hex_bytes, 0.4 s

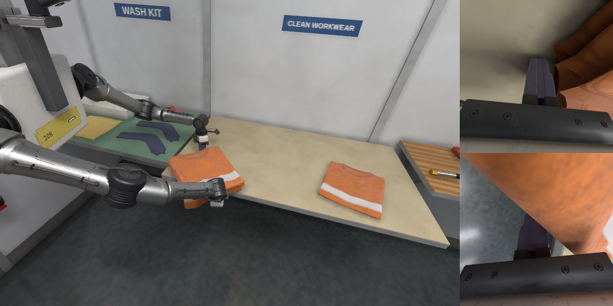R -17 740 705, 2 85 53, 2 -53 85, 0. L -124 735 1090, 4 99 -12, 35 -13 -93, 0. Base. Camera 1555, 3 57 82, 100 -5 0

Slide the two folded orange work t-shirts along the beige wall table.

80080280D808802820FFF7CC7E58097EF80C7D1FFF800800800
